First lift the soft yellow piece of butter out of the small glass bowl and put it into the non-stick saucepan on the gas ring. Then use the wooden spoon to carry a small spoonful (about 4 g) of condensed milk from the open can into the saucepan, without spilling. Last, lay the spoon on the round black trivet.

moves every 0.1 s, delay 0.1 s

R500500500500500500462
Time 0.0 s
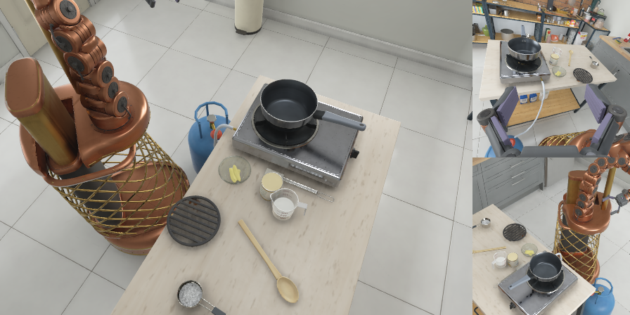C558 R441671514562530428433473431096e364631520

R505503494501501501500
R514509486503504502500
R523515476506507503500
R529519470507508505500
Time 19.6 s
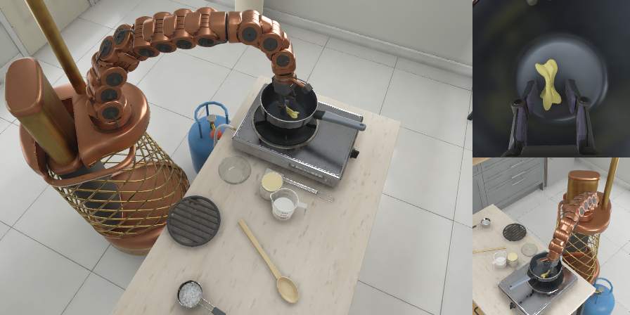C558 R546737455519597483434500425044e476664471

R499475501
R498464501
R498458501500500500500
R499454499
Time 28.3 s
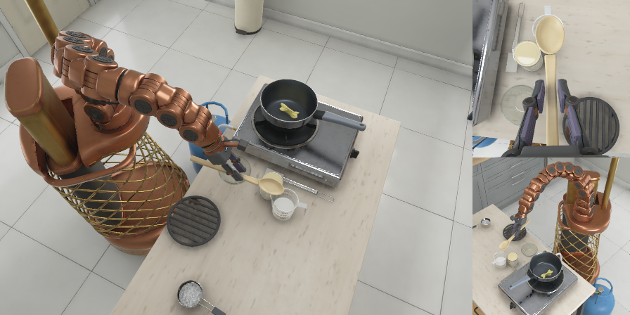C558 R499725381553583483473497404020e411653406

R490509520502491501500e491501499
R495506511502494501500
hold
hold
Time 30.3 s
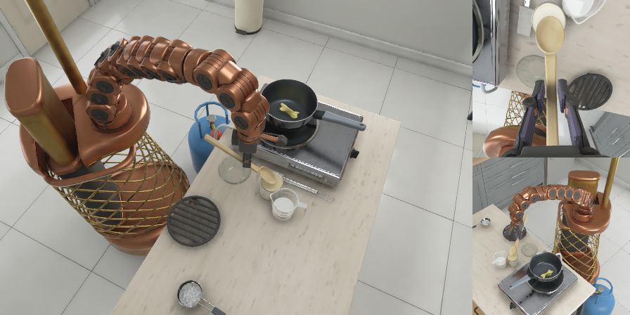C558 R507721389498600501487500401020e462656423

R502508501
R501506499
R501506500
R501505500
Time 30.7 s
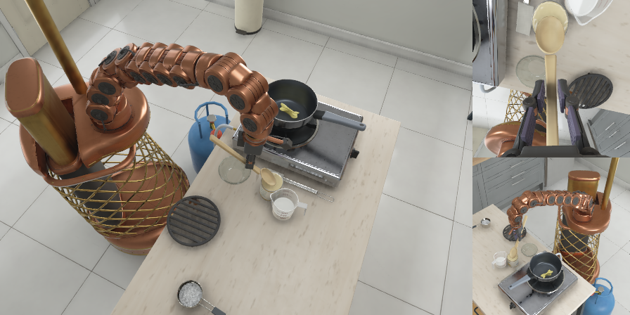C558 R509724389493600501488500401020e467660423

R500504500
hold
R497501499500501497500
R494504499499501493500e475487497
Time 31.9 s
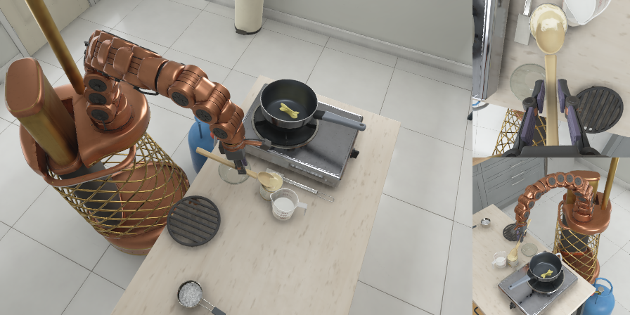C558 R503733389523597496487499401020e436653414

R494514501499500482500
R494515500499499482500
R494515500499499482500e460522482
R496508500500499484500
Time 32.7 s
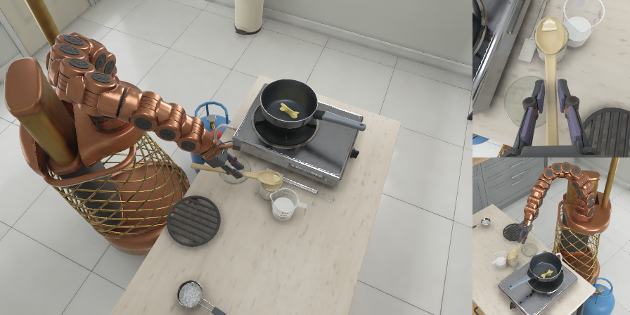C558 R500741391563577491487499401020e408663402

R500495498500500493500
R500493498501500496500
R500493499
R500494500
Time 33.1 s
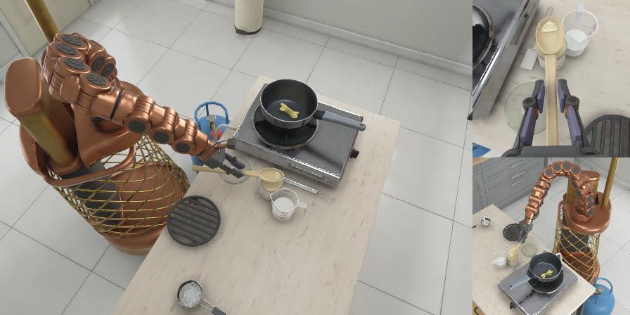C558 R500739390571570491487500401020e404663402

R500494500e500495502
R500489501e499492504
R501482503e496490506
R501473507e494488508
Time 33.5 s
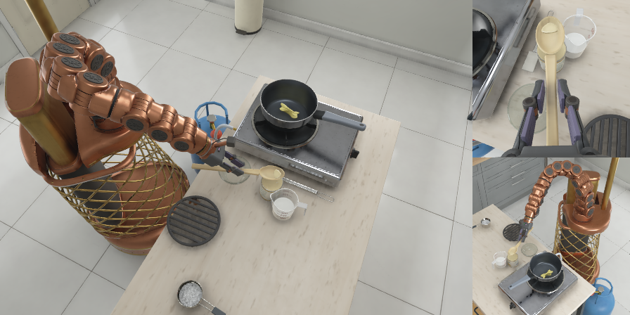C558 R500735391571570491487500401020e403662402

R502469509499499500500e494485510
R503465513
R504463519
R504467526
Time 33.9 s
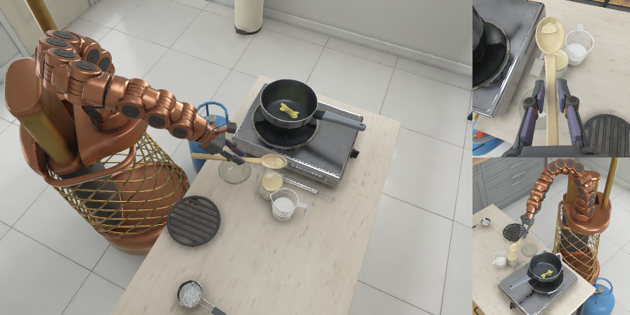C558 R501722395572569491488500401020e401656407

R506473531
R507481536501499501500
R508488539
R508494542
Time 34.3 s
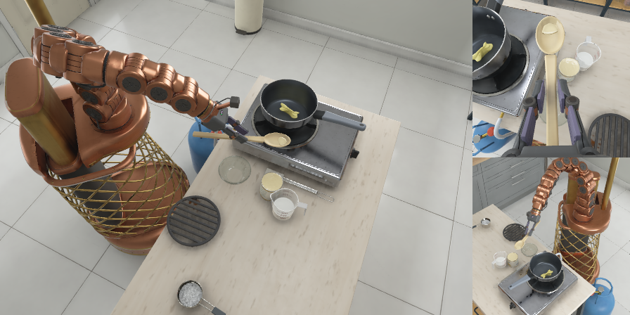C558 R504710407571570491488500401020e402646416

R508498544500499501500
R509499545
R509499545
R508500544500499502500
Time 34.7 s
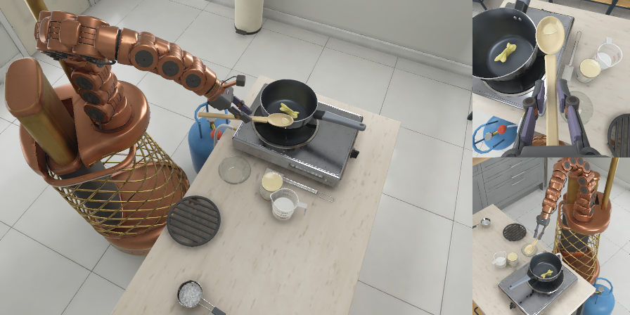C558 R507709426570571491488499401020e409639429

R507500540499499503500
R505499526
R502500511
R500500501
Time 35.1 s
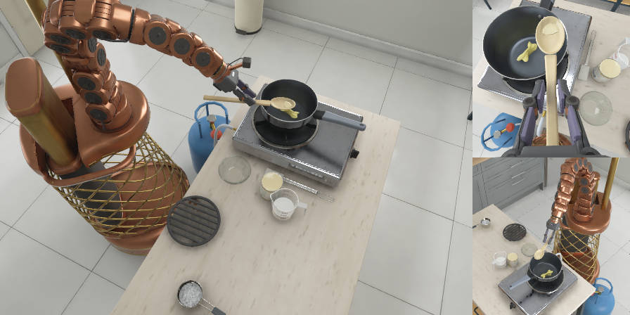C558 R510708442568573491489498401020e415634442

hold
hold
hold
hold
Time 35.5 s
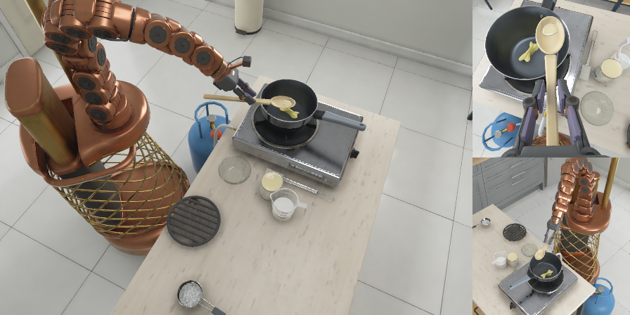C558 R511709442568573491489498401020e415634442

hold
R503499509497499505500
R506498518493499510500
R509495518490499514500
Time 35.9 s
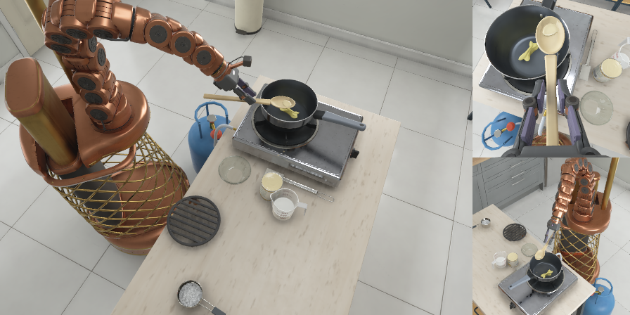C558 R511709443566574491490497401020e416634443

R509493511487498517500e533494526
R509494505485497519500
R510494504483496521500
R511495502483494521500
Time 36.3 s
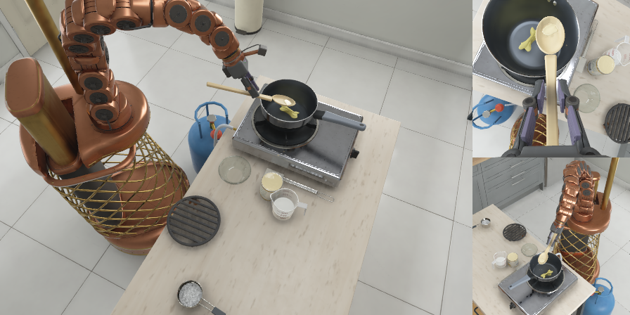C558 R514706448547586480497479402020e428633451

R512496502483493521500
R512496501484492521500
R513496501486491520500
R512497501488492517500
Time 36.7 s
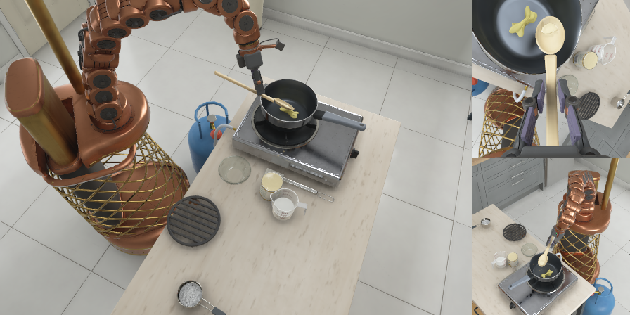C558 R518704448522591465517461409020e447636465

R510499501489493514500
R508499501492494510500
R505499501495495507500
R503499500497497505500
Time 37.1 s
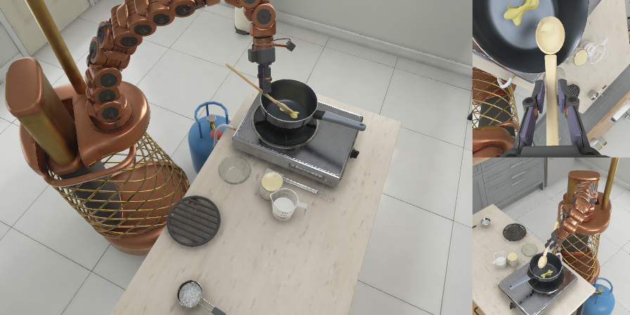C558 R522704448507589454535455418020e460642477

R503500500498498503500
R502500500498498502500
R501500500498499502500
R501499500499499503500
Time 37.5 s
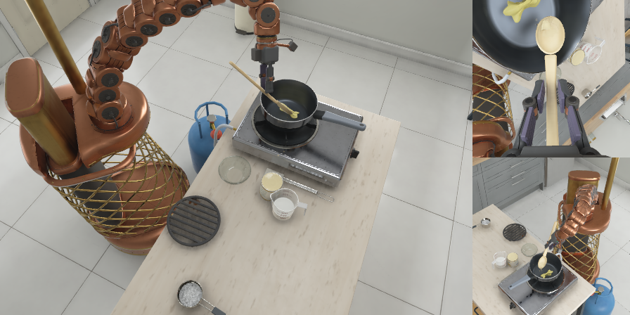C558 R524703448504587451540454421020e463644480

R502499500499498503500
hold
hold
R499500499501501498500
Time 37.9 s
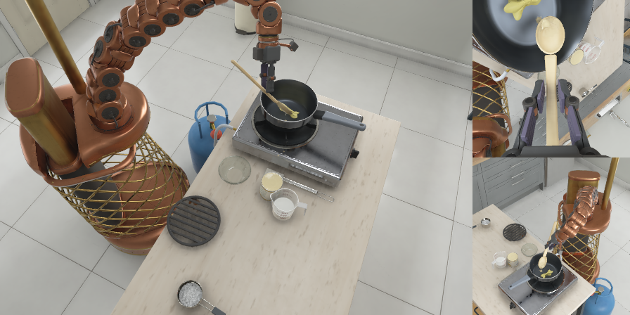C558 R524703448502587450544454422020e465645482

R497500499502503495500
R493499500505505491500
R490499500508507487500
R488499500510509483500
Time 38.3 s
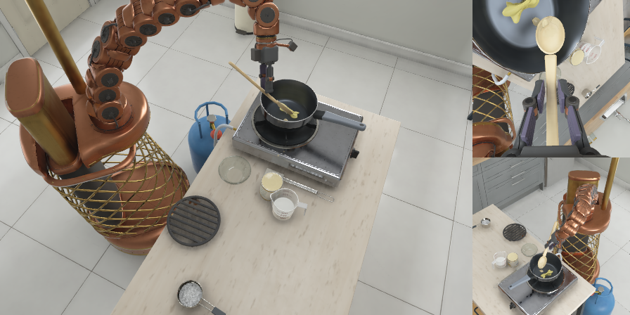C558 R523704448506588452537454419020e461643478

R488501500512510481500
R487502501514509480500e459483462
R488502500515508479500e457486462
R489502499516507479500e456491462
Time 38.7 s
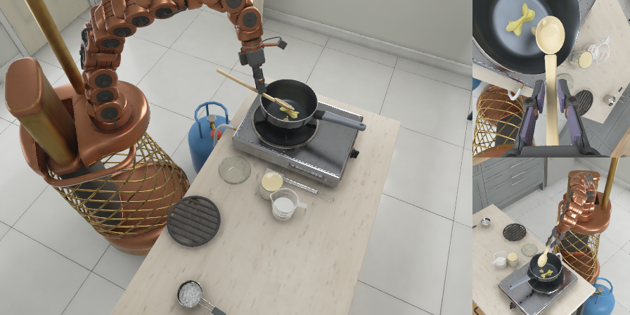C558 R518704448525590464514459410020e445635464

R490503500517506479500e457496464
R491504499517505479500e459499468
R492503499517503480500e461501473
R494503499515501483500
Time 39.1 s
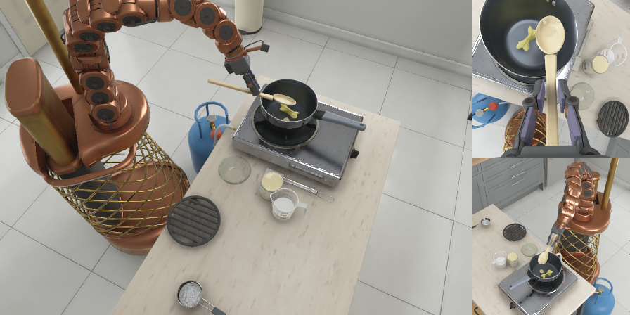C558 R514706448550584478494479403020e427632452

R495502498512501486500
R497502499509501490500
R498503499506500493500
hold
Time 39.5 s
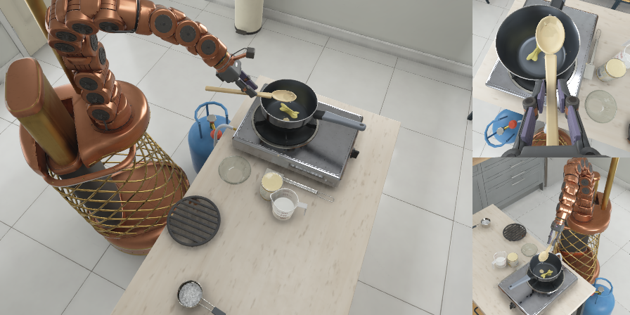C558 R512707449567574490489497401020e417633447

R500500499
hold
R499500500500500500500
hold
